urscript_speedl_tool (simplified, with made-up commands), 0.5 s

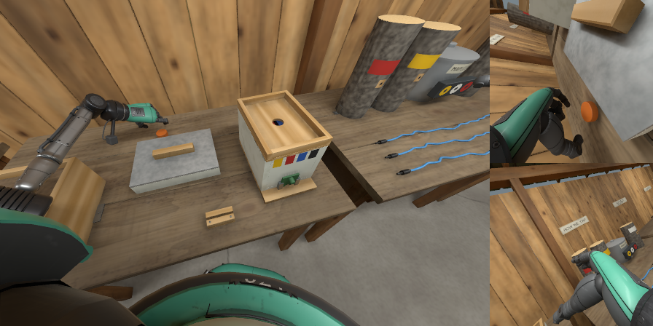R 386 95 275, -61 20 76, 69 -34 64, 96, tips 15 -12 123, 21 106 124, 4 106 125, -13 107 122, -28 104 102. L -383 436 558, -16 82 55, -96 0 -28, 40, tips 15 -9 117, 15 -85 118, 6 -44 74, -10 -40 66, -21 -39 60. Base. Head 10 47. Camera 495, -1 78 62, 100 1 0

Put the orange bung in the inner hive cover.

right: speedl(in_tool([0.000, 0.000, 0.000, 0.00, 0.00, 0.00]), a=5)
right: rq_move(0)
right: set_thumb([0.000, 0.000, 0.000])
right: set_index([0.000, 0.000, 0.000])
right: set_middle([0.000, 0.000, 0.000])
right: set_ring([0.000, 0.000, 0.000])
right: set_little([0.000, 0.000, 0.000])
left: speedl(in_tool([0.030, -0.015, 0.036, 0.00, 0.02, 0.00]), a=5)
left: rq_move(147)
left: set_thumb([0.000, 0.000, 0.000])
left: set_index([0.000, 0.000, 0.000])
left: set_middle([0.000, 0.000, 0.000])
left: set_ring([0.000, 0.000, 0.000])
left: set_little([0.000, 0.000, 0.000])
set_base([0.000, 0.000, 0.000])
set_head([0.00, 0.00])
